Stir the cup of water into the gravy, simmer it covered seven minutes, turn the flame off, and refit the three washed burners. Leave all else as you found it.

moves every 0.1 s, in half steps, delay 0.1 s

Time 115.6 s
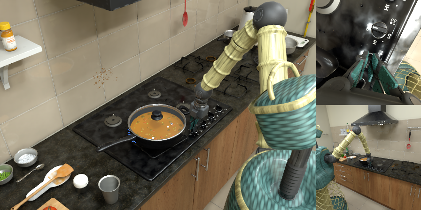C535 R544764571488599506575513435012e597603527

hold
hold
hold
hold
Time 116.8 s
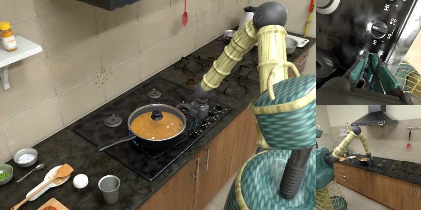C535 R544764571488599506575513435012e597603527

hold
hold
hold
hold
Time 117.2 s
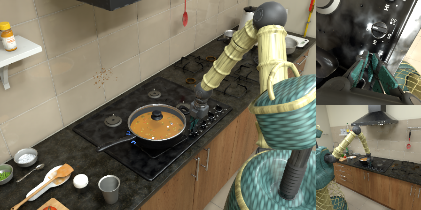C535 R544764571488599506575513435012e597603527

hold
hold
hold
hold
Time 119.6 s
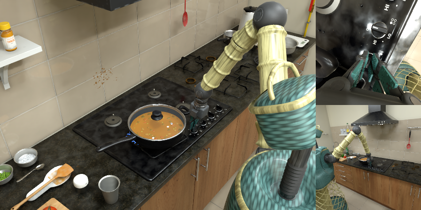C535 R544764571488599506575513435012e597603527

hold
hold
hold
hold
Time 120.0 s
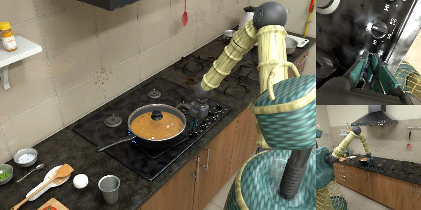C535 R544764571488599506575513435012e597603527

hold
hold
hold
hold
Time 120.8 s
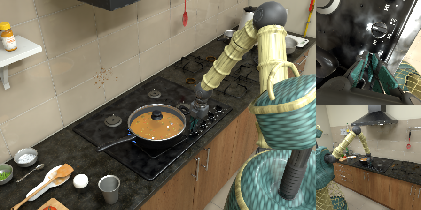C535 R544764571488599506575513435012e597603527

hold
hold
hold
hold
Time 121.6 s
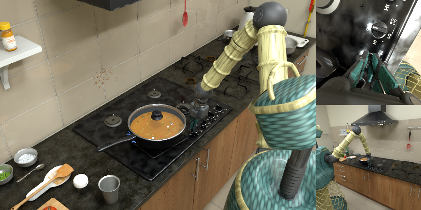C535 R544764571488599506575513435012e597603527

hold
hold
hold
hold
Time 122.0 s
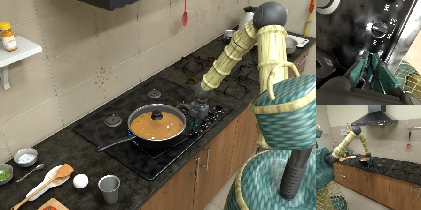C535 R544764571488599506575513435012e597603527

hold
hold
hold
hold
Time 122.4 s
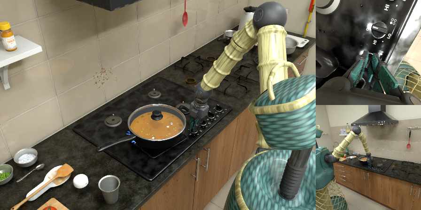C535 R544764571488599506575513435012e597603527

hold
hold
hold
hold
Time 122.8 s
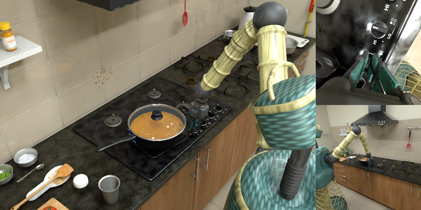C535 R544764571488599506575513435012e597603527

hold
hold
hold
hold
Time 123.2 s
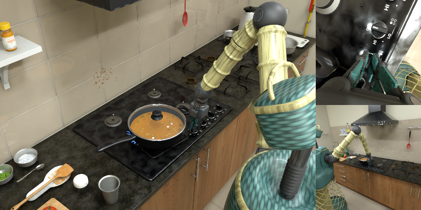C535 R544764571488599506575513435012e597603527

hold
hold
hold
hold
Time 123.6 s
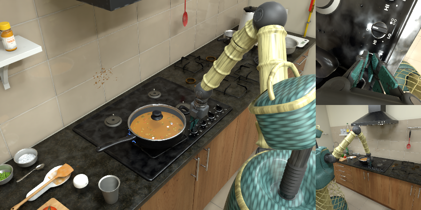C535 R544764571488599506575513435012e597603527

hold
hold
hold
hold
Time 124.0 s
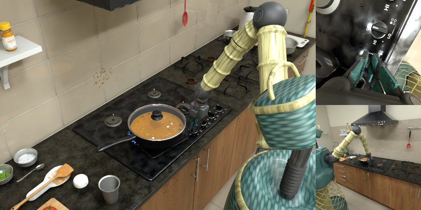C535 R544764571488599506575513435012e597603527

hold
hold
hold
hold
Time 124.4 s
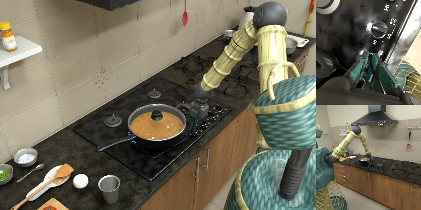C535 R544764571488599506575513435012e597603527

hold
hold
hold
hold
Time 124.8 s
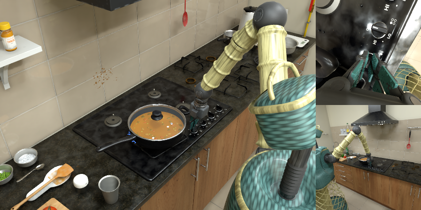C535 R544764571488599506575513435012e597603527

hold
hold
hold
hold
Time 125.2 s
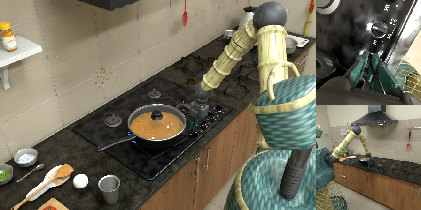C535 R544764571488599506575513435012e597603527

hold
hold
hold
hold
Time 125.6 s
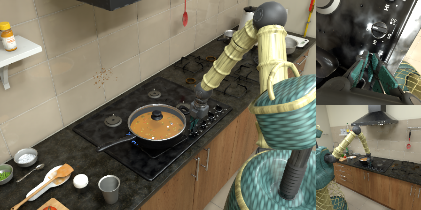C535 R544764571488599506575513435012e597603527

hold
hold
hold
hold
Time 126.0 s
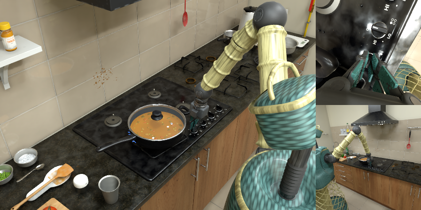C535 R544764571488599506575513435012e597603527

hold
hold
hold
hold
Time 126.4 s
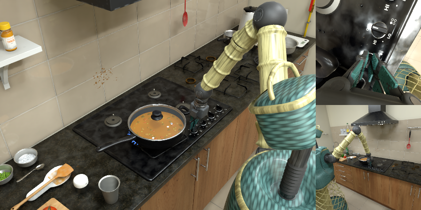C535 R544764571488599506575513435012e597603527

hold
hold
hold
hold
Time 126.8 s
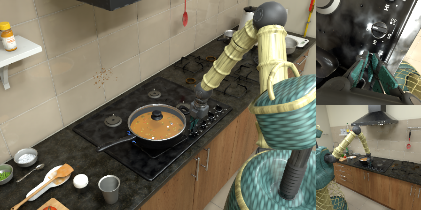C535 R544764571488599506575513435012e597603527

hold
hold
hold
hold
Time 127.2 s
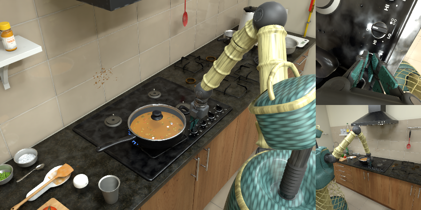C535 R544764571488599506575513435012e597603527

hold
hold
hold
hold
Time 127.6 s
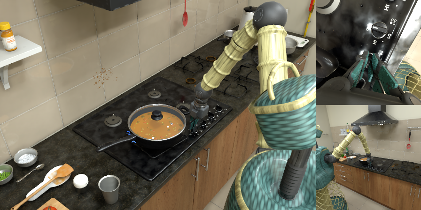C535 R544764571488599506575513435012e597603527

hold
hold
hold
hold
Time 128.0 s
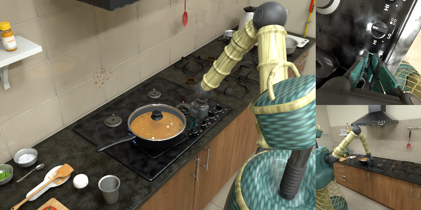C535 R544764571488599506575513435012e597603527

hold
hold
hold
hold
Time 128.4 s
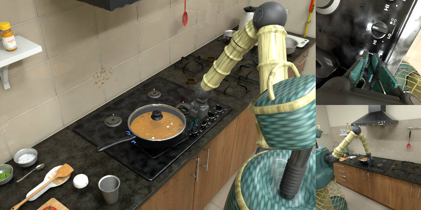C535 R544764571488599506575513435012e597603527

hold
hold
hold
hold
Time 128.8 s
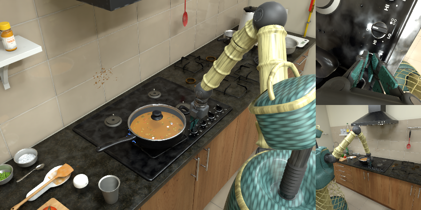C535 R544764571488599506575513435012e597603527

hold
hold
hold
hold
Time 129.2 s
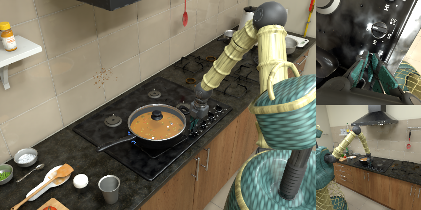C535 R544764571488599506575513435012e597603527

hold
hold
hold
hold
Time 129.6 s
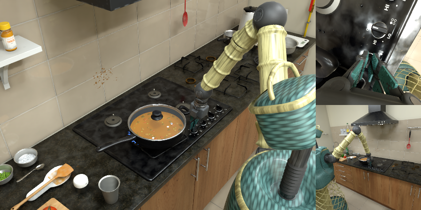C535 R544764571488599506575513435012e597603527

hold
hold
hold
hold
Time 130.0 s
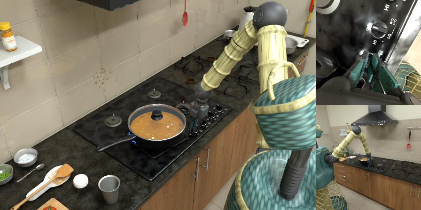C535 R544764571488599506575513435012e597603527

hold
hold
hold
hold
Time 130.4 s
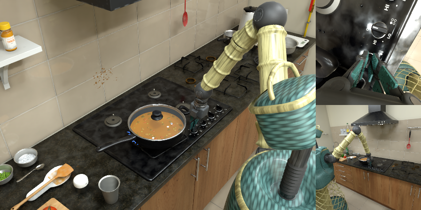C535 R544764571488599506575513435012e597603527

hold
hold
hold
hold
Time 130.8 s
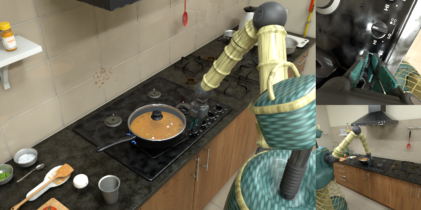C535 R544764571488599506575513435012e597603527

hold
hold
hold
hold
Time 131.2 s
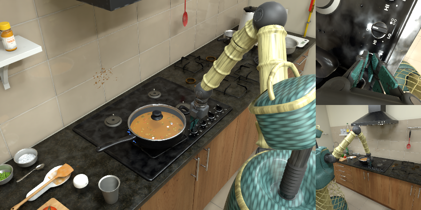C535 R544764571488599506575513435012e597603527

hold
hold
hold
hold
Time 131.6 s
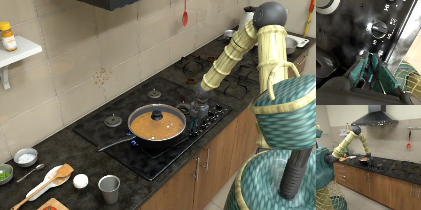C535 R544764571488599506575513435012e597603527

hold
hold
hold
hold
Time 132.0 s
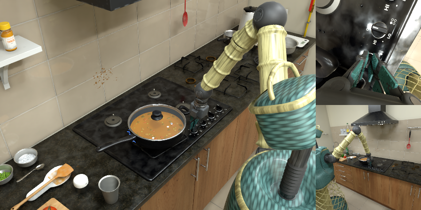C535 R544764571488599506575513435012e597603527

hold
hold
hold
hold
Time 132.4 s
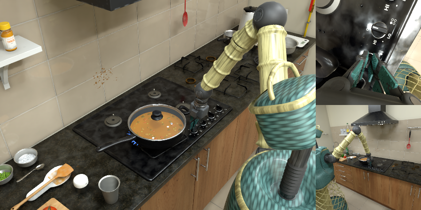C535 R544764571488599506575513435012e597603527

hold
hold
hold
hold
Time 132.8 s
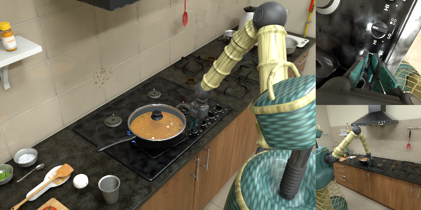C535 R544764571488599506575513435012e597603527

hold
hold
hold
hold
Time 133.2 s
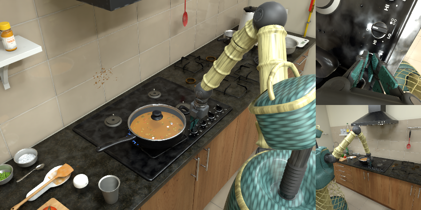C535 R544764571488599506575513435012e597603527

hold
hold
hold
hold
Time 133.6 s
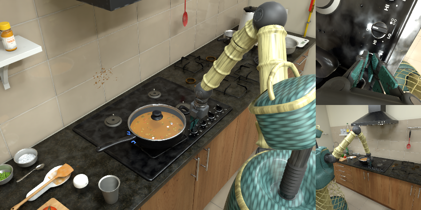C535 R544764571488599506575513435012e597603527

hold
hold
hold
hold
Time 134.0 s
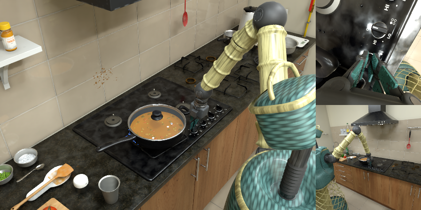C535 R544764571488599506575513435012e597603527

hold
hold
hold
hold
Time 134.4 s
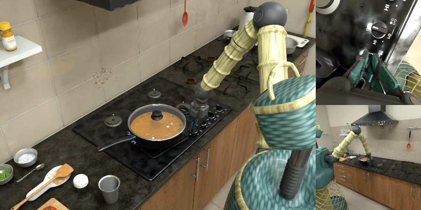C535 R544764571488599506575513435012e597603527

hold
hold
hold
hold
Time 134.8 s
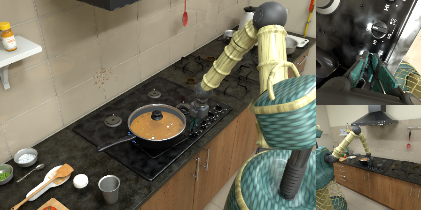C535 R544764571488599506575513435012e597603527

hold
hold
hold
hold
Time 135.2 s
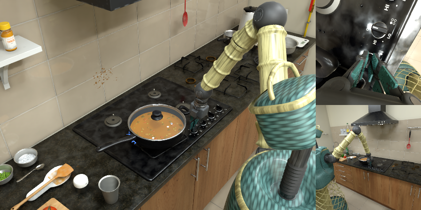C535 R544764571488599506575513435012e597603527

hold
hold
hold
hold
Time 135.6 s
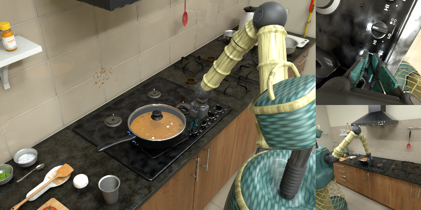C535 R544764571488599506575513435012e597603527

hold
hold
hold
hold
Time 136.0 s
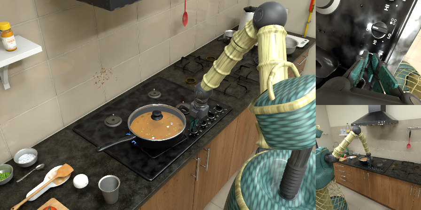C535 R544764571488599506575513435012e597603527

hold
hold
hold
hold
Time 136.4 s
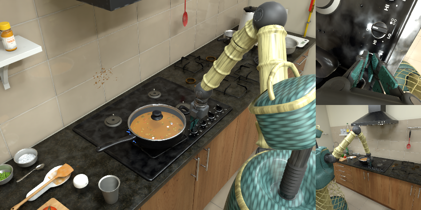C535 R544764571488599506575513435012e597603527

hold
hold
hold
hold
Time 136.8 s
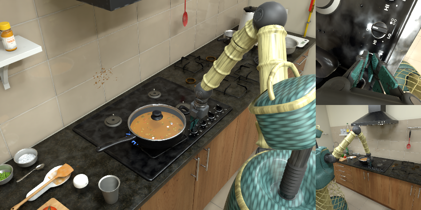C535 R544764571488599506575513435012e597603527

hold
hold
hold
hold
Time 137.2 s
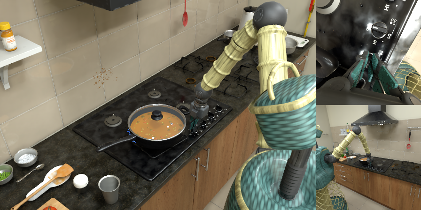C535 R544764571488599506575513435012e597603527

hold
hold
hold
hold
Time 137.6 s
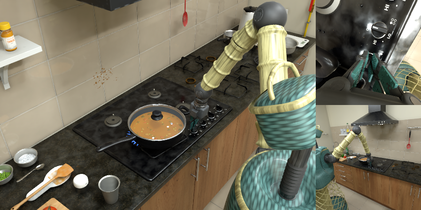C535 R544764571488599506575513435012e597603527

hold
hold
hold
hold
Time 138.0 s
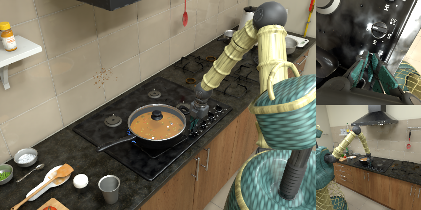C535 R544764571488599506575513435012e597603527

hold
hold
hold
hold
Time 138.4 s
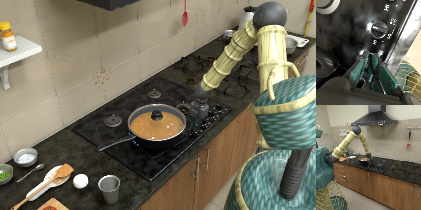C535 R544764571488599506575513435012e597603527

hold
hold
hold
hold
